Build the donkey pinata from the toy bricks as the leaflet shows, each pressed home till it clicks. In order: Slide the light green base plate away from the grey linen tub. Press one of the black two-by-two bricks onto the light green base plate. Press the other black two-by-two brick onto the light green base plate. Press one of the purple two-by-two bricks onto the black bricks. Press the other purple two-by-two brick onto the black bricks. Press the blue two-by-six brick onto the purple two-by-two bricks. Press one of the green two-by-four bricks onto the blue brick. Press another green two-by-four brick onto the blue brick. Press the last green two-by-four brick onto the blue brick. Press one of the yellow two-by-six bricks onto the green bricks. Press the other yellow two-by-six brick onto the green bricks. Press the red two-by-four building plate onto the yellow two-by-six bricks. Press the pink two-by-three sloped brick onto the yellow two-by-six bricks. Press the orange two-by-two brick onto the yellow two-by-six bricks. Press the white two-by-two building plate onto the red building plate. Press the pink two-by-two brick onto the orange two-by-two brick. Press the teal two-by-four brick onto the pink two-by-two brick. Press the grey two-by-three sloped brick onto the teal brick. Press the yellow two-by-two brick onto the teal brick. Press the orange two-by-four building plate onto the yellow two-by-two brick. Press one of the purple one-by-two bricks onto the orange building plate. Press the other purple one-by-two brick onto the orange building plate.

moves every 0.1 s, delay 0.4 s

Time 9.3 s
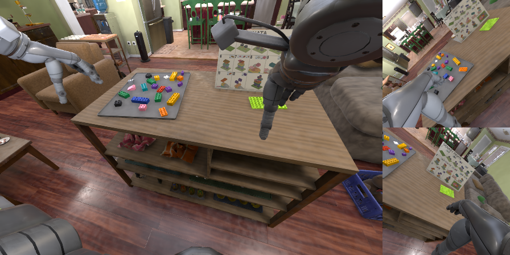C544 R538553311500600500542500591096t515488623i521606624m504606625r487607622l472604602e599516255 L414549347500600500458500409096t515512623i521394624m504394625r487393622l472396602e373555280

R501499499 L501499499
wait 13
Li501500500r500507501l500501500
Li502500500m501500500r500533498l502518507
Lm502500500r502562474l505549500
Li502500500r502556453l507563475
Lr503533451l505546453
Lr502508471l503518460
Ll500501479
Ll501500496
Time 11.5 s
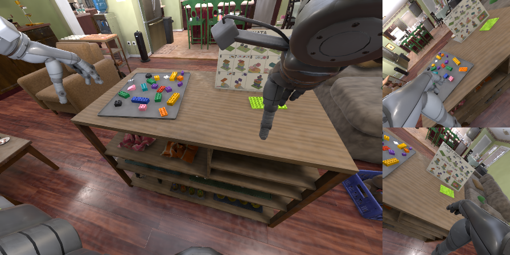C544 R538553311500600500542500591096t515488623i521606624m504606625r487607622l472604602e599516255 L414549347500600500458500409096t515512623i523395624m505394625r487428618l473416609e373555280

Lr500499496l501499496
hold
Lr500500498l500500499
Lr500500499l500500499
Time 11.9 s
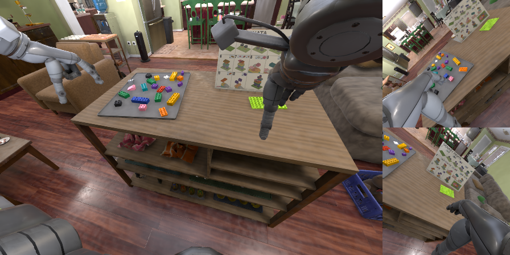C544 R538553311500600500542500591096t515488623i521606624m504606625r487607622l472604602e599516255 L414549347500600500458500409096t515512623i524395624m506394625r490461570l478462563e373555280

hold
Ll500499500
hold
B502502496
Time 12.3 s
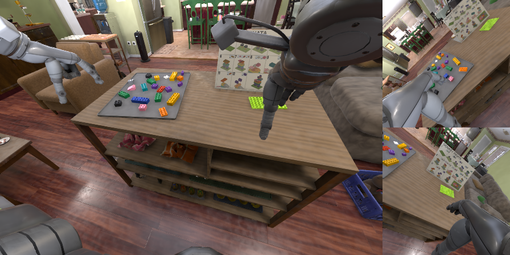C544 R538553311500600500542500591096t515488623i521606624m504606625r487607622l472604602e599516255 L414549347500600500458500409096t515512623i524395624m506394625r490460567l479461560e373555280

B505505485
B510510471
B516515458
B521519447
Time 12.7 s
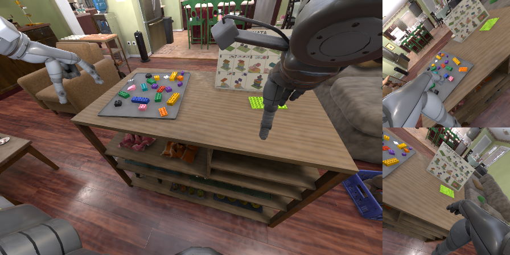C544 R538553311500600500542500591096t515488623i521606624m504606625r487607622l472604602e599516255 L414549347500600500458500409096t515512623i524395624m506394625r490460566l479461560e373555280

L501500502 B525522437
B527524430
B529526424
B530526422
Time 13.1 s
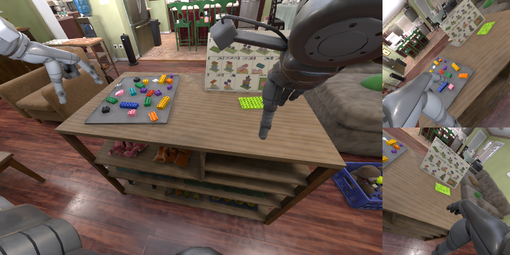C544 R537553312500600500542500591096t515488623i521606624m504606625r487607622l472604602e598516257 L414549347500600500458500409096t515512623i524395624m506394625r490460566l479461560e372555277

B530526423
B529525425
B527524430
B524521438
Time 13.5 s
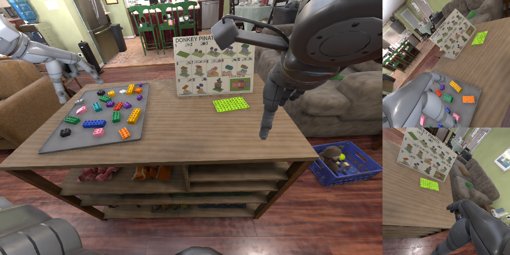C544 R538553311500600500542500591096t515488623i521606624m504606625r487607622l472604602e598516256 L414549347500600500458500409096t515512623i524395624m506394625r490460566l479461560e372555274

B520518447
B515514459
B511510471
B505506485
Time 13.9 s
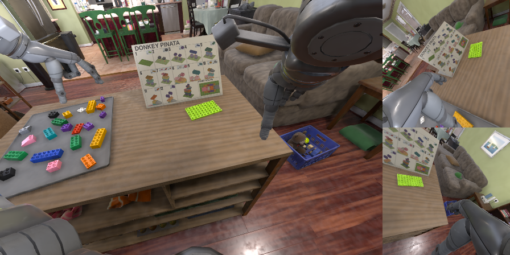C544 R538553311500600500542500591096t515488623i521606624m504606625r487607622l472604602e599516255 L414549347500600500458500409096t515512623i524395624m506394625r490460566l479461560e372555275

hold
hold
hold
hold
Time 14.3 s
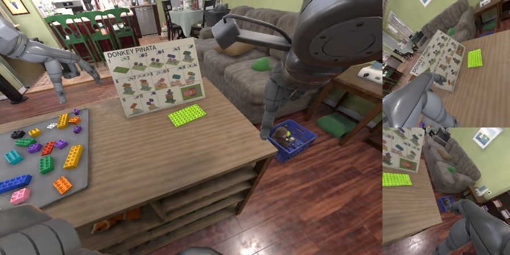C544 R538553311500600500542500591096t515488623i521606624m504606625r487607622l472604602e599515254 L414549346500600500458500409096t515512623i524395624m506394625r490460566l479461560e373555278

hold
hold
hold
hold
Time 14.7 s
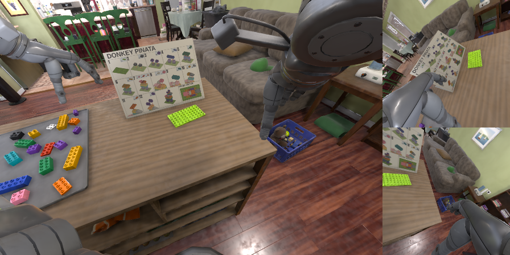C544 R538553311500600500542500591096t515488623i521606624m504606625r487607622l472604602e599515255 L414549347500600500458500409096t515512623i524395624m506394625r490460566l479461560e373555280

hold
R501497499 L501499499
R500495499e498498501 Le499498497
R500492498e498495500 L501500499e498496495
R500490498e498493499 Le497493492
R501488498e498490498 Le496492491
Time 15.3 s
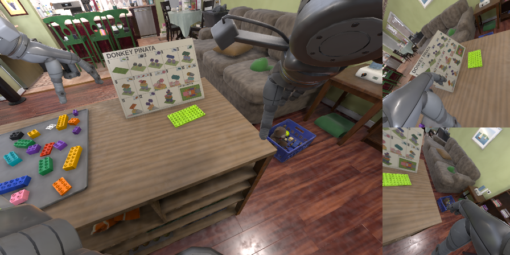C544 R538553311500600500542500591096t515488623i521606624m504606625r487607622l472604602e599516255 L414549347500600500458500409096t515512623i524395624m506394625r490460566l479461560e373555280

R501486498e497488498 Le496490490
R501484498e497485497 Le495488489
R500482499e497483497 L500500499e494487488
R500480499e496482496 Le495485487
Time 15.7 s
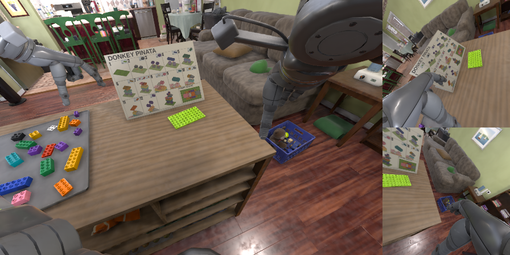C544 R538553312500600500542500591096t515488623i521606624m504606625r487607622l472604602e599516256 L415552348500600500458500409096t515512623i524395624m506394625r490460566l479461560e373556279

R500479499e496481496 Le495484488
R501478499e496480496 Le495483488
R501476499e496478495 Le496482487
R501476499e496478496 Le496483488
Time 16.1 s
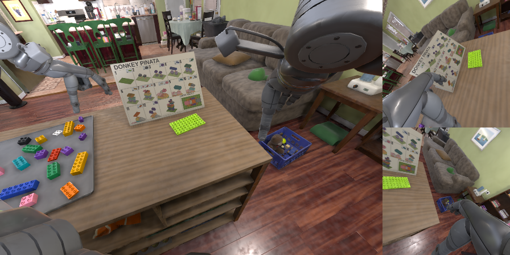C542 R540555316500600500542500591096t515488623i521606624m504606625r487607622l472604602e600519258 L417560352500600500458500409096t515512623i524395624m506394625r490460566l479461560e373559280

R501476499e496478496 Le496482489
R501474500e496477496 Le496482489
R501477500e497479497 Le496481490
R501477500e497478497 Le497481490
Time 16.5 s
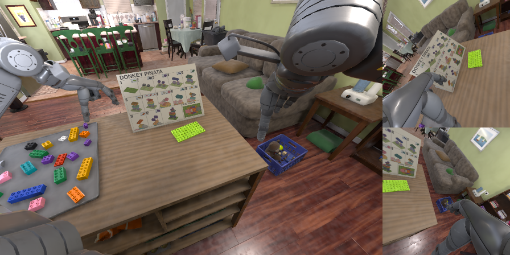C540 R542555320500600500542500591096t515488623i521606624m504606625r487607622l472604602e601519260 L419568357500600500458500409096t515512623i524395624m506394625r490460566l479461560e374561279

R501477499e497477497 Le497479490
R501476499e497477497 L501499499e497479490
R501478499e497479498 Le497480492
R501481500e498481499 Le498482493
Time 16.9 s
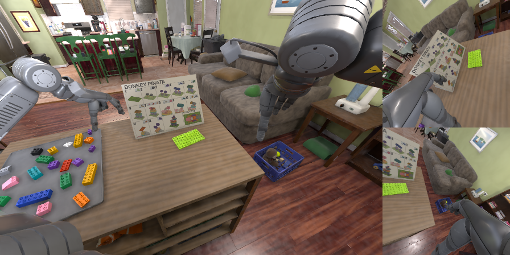C538 R544555324500600500542500591096t515488623i521606624m504606625r487607622l472604602e602520262 L421578360500600500457500410096t515512623i524395624m506394625r490460566l479461560e374563279

R502481500e498480499 Le498480493
R502481500e498479499 Le498479493
R502482500e499480500 L501499499e498479494
R501484500e499483501 Le498482495
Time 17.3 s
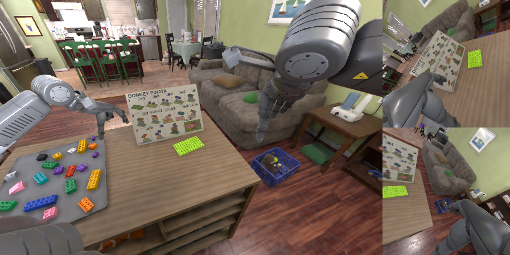C537 R545556327500600500542500591096t515488623i521606624m504606625r487607622l472604602e602521263 L422588363500600500457500410096t515512623i524395624m506394625r490460566l479461560e374565279

R501486500e499486501 Le499485496
R501489499e498488500
R501491499e498491500 Le499491498
R501492499e498494501
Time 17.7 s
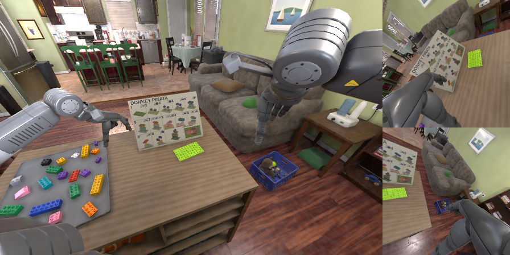C536 R547558329500600500542500591096t515488623i521606624m504606625r487607622l472604602e603523265 L423597365500600500457500410096t515512623i524395624m506394625r490460566l479461560e374566279

L501497499
hold
hold
hold
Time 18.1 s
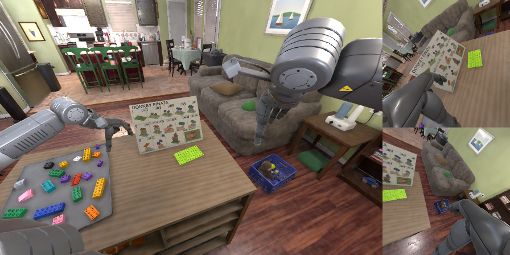C536 R547559330500600500542500591096t515488623i521606624m504606625r487607622l472604602e603524265 L424602366500600500457500410096t515512623i524395624m506394625r490460566l479461560e374567278

R501498499 Le501508500
Le503514502
Le504518503
Le504519502
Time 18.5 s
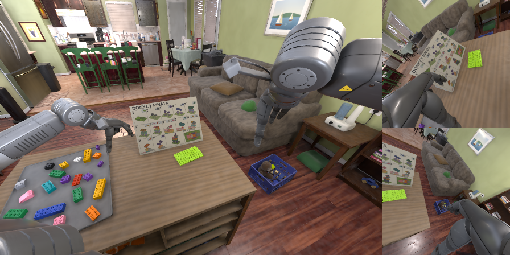C536 R547559330500600500542500591096t515488623i521606624m504606625r487607622l472604602e603524266 L424603366500600500457500410096t515512623i524395624m506394625r490460566l479461560e374566278

Le505520503
Le506520504
Le507522504
Le509523505
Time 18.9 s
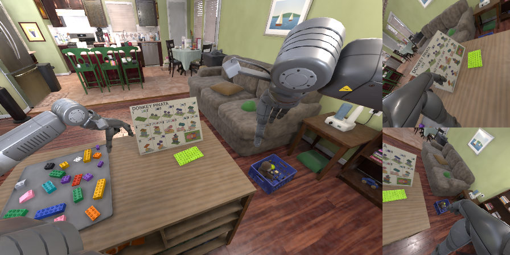C536 R547559330500600500542500591096t515488623i521606624m504606625r487607622l472604602e603524266 L424603366500600500457500410096t515512623i524395624m506394625r490460566l479461560e375571279

Le511526506
Le512526507
Le514527508
Le516527509
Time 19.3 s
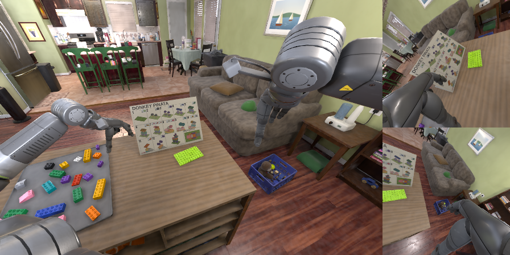C536 R547559330500600500543500591096t515488623i521606624m504606625r487607622l472604602e603524265 L424603366500600500457500410096t515512623i524395624m506394625r490460566l479461560e377579280

Le519528510
Le521528511
Le523527512
Le519521510
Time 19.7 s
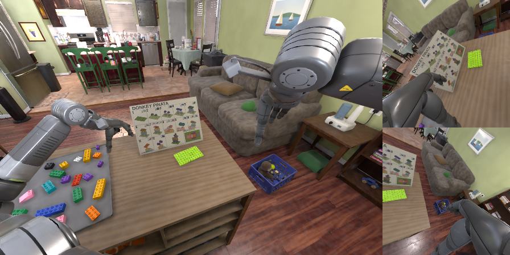C536 R547559330500600500543500591096t515488623i521606624m504606625r487607622l472604602e603524265 L424603366500600500457500410096t515512623i524395624m506394625r490460566l479461560e382589282

hold
hold
hold
L507503502500499500500
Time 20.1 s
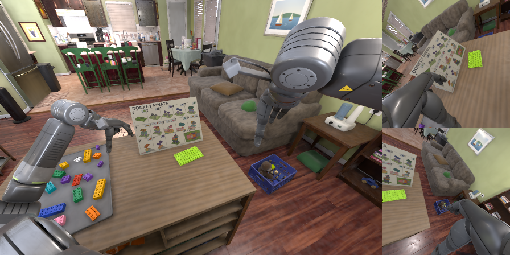C536 R547559330500600500543500591096t515488623i521606624m504606625r487607622l472604602e603524265 L424603366500600500457500409096t515512623i524395624m506394625r490460566l479461560e390600287

L515508506500498500500
L526515512500493500500
L534520517500489500500
L542525520500485500500
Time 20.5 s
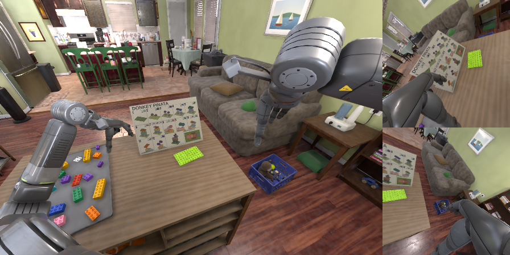C536 R547559330500600500542500591096t515488623i521606624m504606625r487607622l472604602e603524265 L424603366500600500457500409096t515512623i524395624m506394625r490460566l479461560e392602288

L546528521501482500500e525513520
L547529522501481500500e533517522
L547529522501481500500e539519523
L547529522501481500500
